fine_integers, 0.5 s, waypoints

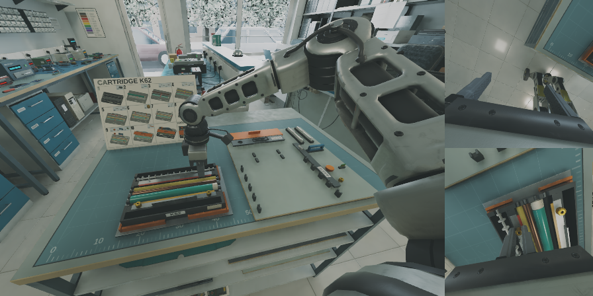R 477 -129 63, 0 0 -100, -94 35 0, 13. L 334 391 220, 0 0 -100, 0 -100 0, 110. Base. Head -25 37. Camera 119 -37 428, 72 -34 -60, -42 -91 0
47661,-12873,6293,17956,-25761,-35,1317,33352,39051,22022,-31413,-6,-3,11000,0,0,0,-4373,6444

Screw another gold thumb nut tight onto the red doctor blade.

47739,-12903,6379,17969,-25756,-37,2817,33350,39056,22024,-31414,-7,-5,11000,-8,-2,9,-4371,6443
